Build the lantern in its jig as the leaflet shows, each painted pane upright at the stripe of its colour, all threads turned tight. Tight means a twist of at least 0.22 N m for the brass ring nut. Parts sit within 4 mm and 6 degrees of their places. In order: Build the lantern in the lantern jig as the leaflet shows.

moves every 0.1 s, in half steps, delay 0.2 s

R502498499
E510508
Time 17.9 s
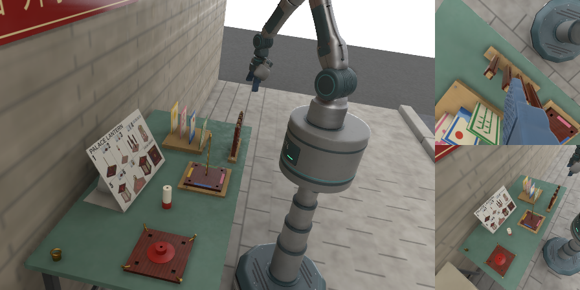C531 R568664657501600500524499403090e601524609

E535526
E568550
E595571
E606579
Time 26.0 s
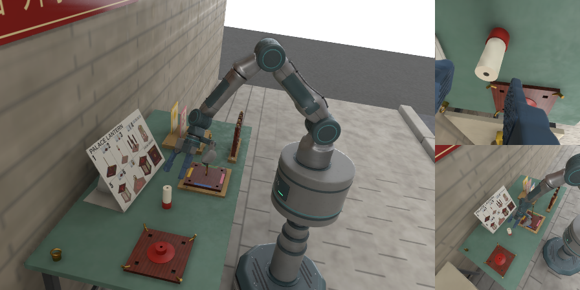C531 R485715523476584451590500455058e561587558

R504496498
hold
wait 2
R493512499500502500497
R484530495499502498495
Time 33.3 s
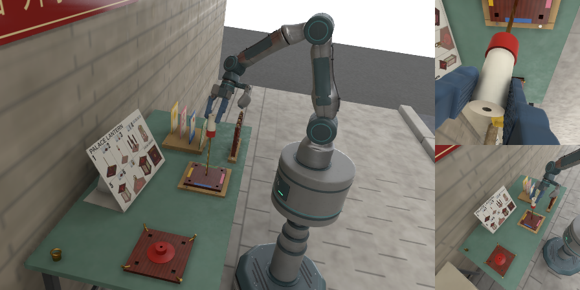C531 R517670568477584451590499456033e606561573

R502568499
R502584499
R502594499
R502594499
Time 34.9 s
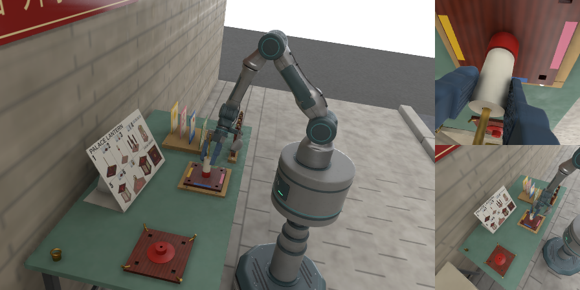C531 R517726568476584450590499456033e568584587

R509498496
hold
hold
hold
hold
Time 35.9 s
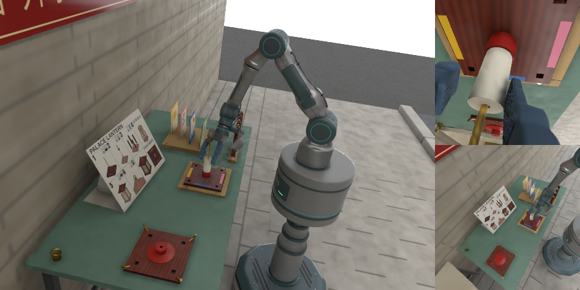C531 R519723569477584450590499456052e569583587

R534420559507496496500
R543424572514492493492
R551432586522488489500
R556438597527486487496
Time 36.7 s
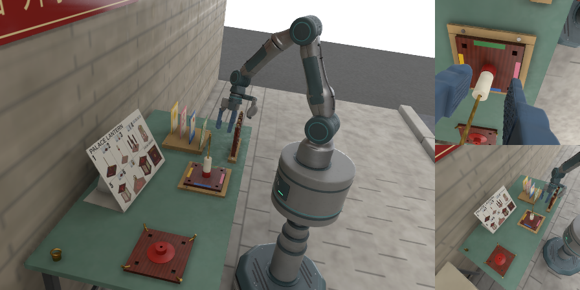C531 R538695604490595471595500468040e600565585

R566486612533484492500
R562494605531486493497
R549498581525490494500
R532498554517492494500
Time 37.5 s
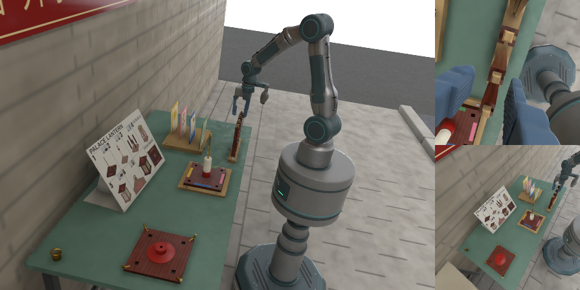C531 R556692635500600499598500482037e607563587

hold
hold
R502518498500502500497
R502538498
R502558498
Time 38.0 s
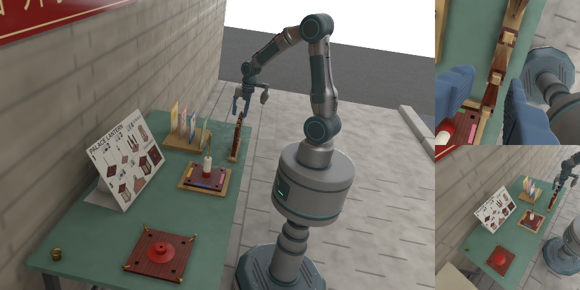C531 R556692635500600500598500482037e607563587

R500564498500500500494
R500550498
R498526498
R500508498
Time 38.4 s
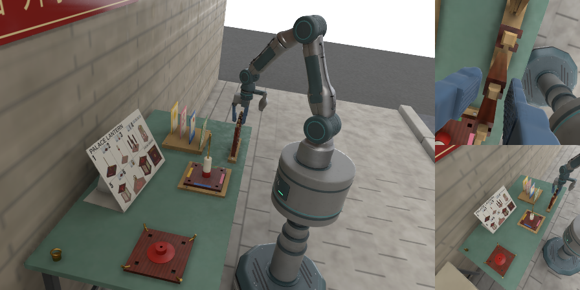C531 R555703635500600500598500481028e601567592

hold
R502498500
R502498500500500500472
hold
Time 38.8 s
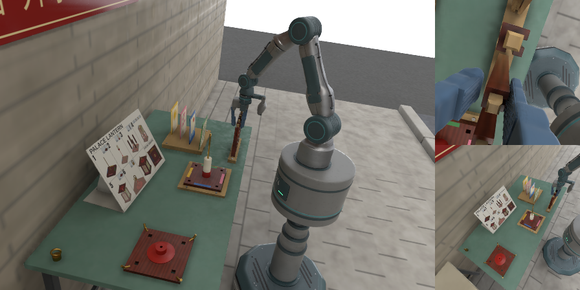C531 R555707635500600500598500481028e599568594

hold
hold
hold
hold
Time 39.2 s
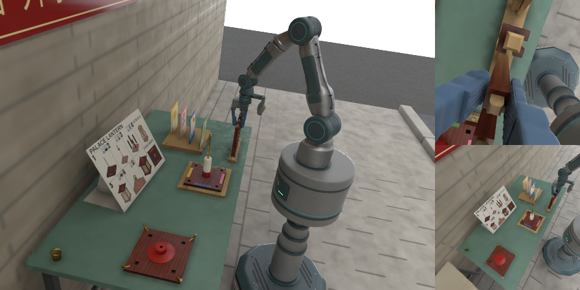C531 R555707635500600499598499481021e598568594

R502478500
R498458498
R470452492
R436462484
R408474475
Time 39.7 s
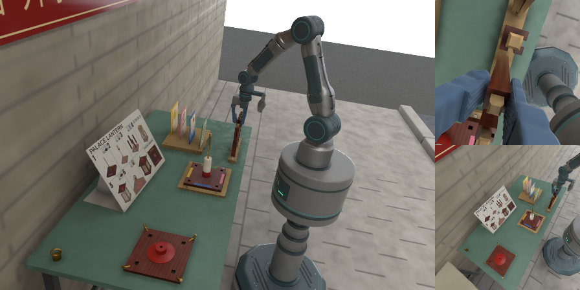C531 R552701634500600500598500481021e601567591

R397486463
R402492444
R410492426
R423494409
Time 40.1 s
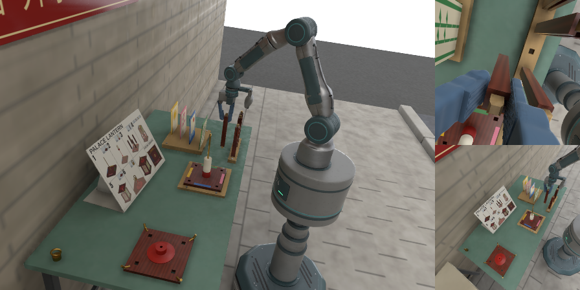C531 R531697627502600500598498481021e591570589

R432496401
R436498398
R436498400498498502500
R441498407
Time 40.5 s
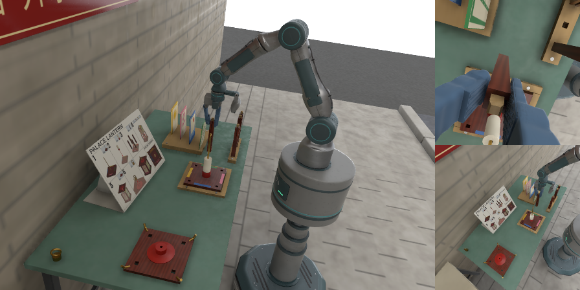C531 R517697610501600501598499481021e585571583

R450500418
R470510447
R487518474
R499512492
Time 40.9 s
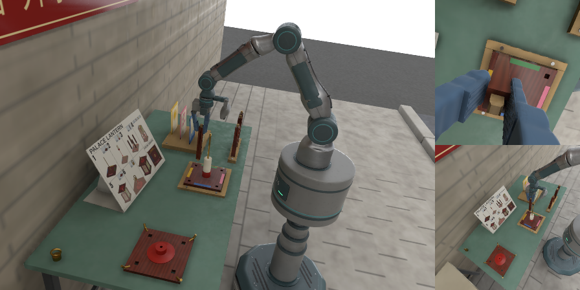C531 R505697592501600501598499482021e579574576

hold
hold
R502498498
R502502498
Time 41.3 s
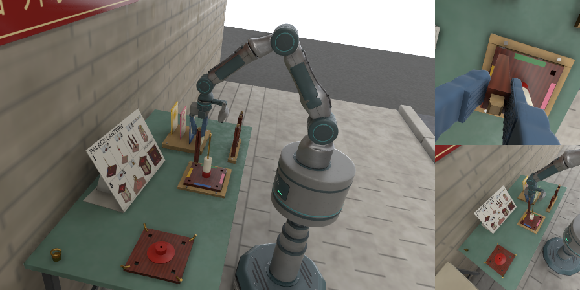C531 R504700590500600500598500482021e576575575

R501506496500502500500
R501508496
R502508498
R502508500
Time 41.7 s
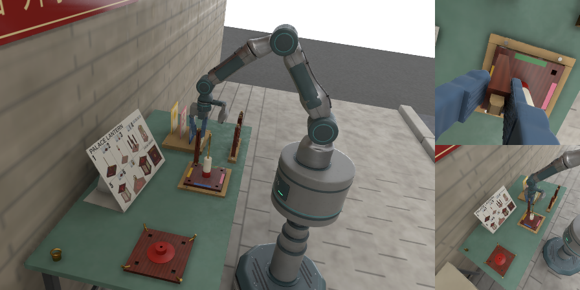C531 R504701589500600500598500481021e576575575

R504508499
R502506498
R502506498
R502506498
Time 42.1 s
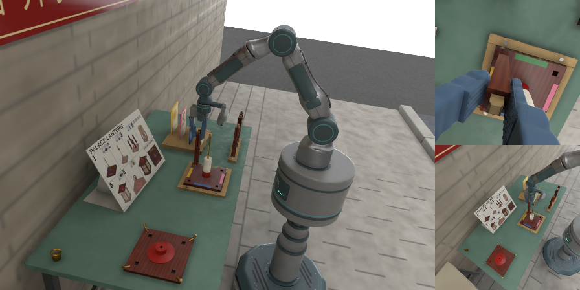C531 R504704590500600500598499481021e574576575

R504508497
R504506499
hold
hold
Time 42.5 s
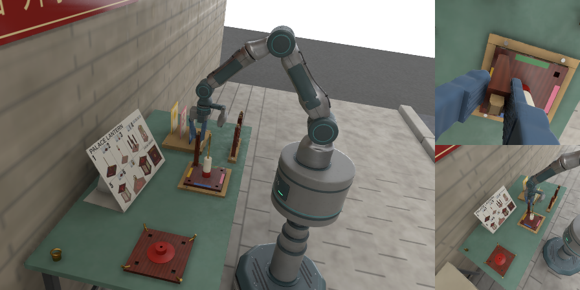C531 R504706589500600500598500481021e573577575

R502498498
hold
R504498497500500500513
R506498499
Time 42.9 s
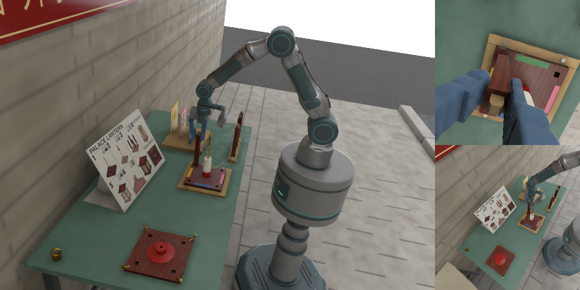C531 R503706589501600500598499481021e573577575

R508498498
hold
hold
hold
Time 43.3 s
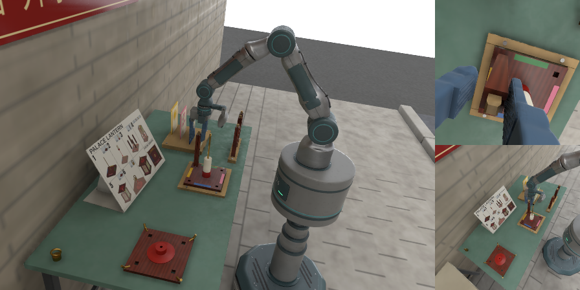C531 R504706589500600500598500481034e573577575

hold
hold
hold
R502478498
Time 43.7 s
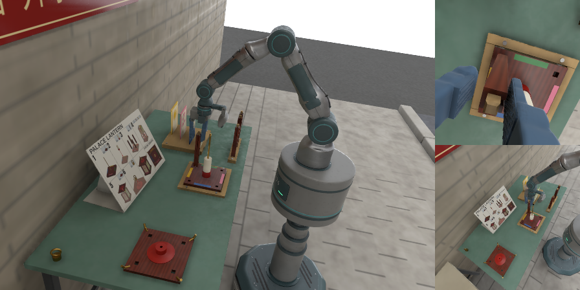C531 R504706589500600500598499481034e573577575

R502452498
R504422497
R509410504500500500504
R533428532
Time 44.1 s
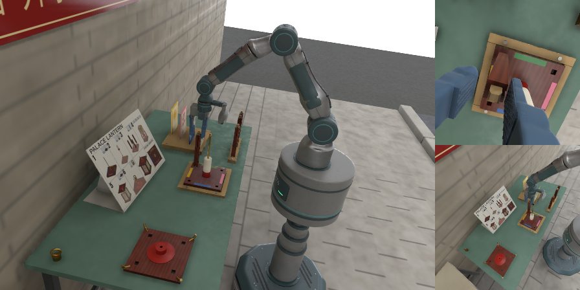C531 R504697589500600500598500481034e578574574

R561458564
R579484583
R584500588
R584508588
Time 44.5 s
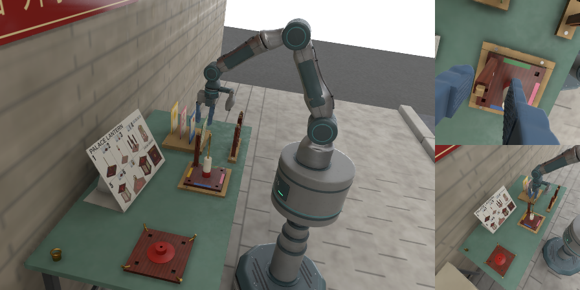C531 R515687601500600499598500481038e589568577

R586508587
R586508587
R587508589
R587508589
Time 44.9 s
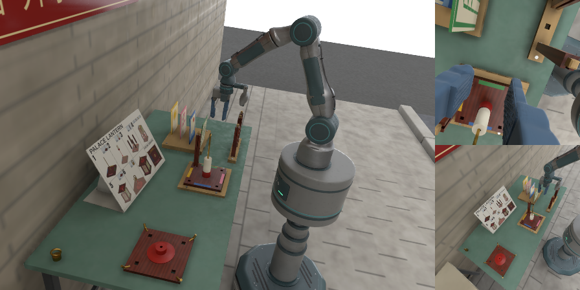C531 R530688617500600499598500481038e596566581

R585508590504498499500
R583510584
R578508577502500500500
R560506560
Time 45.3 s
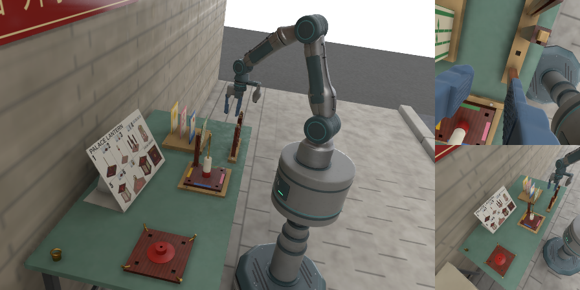C531 R549691638499600499598501482038e604565589

R540504541
R522502520
hold
hold
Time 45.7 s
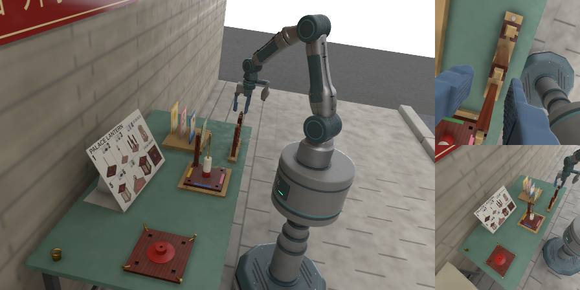C531 R558692648499600499598501482038e606565593

hold
R498516500502498498497
R496536503502498498495
R496556503
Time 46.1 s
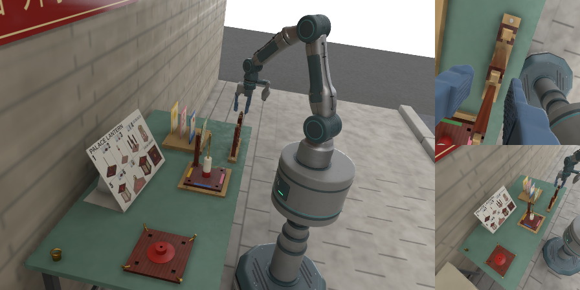C531 R558693648500600500598500482038e605566594

R500562500500500500495
R500548498
R498526498
R500508500
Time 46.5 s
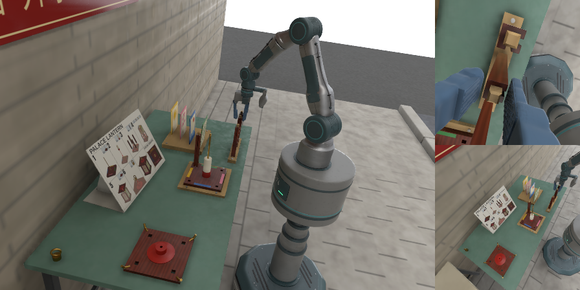C531 R557705648501600500598499483028e599570600

hold
hold
R502498498500500500472
hold
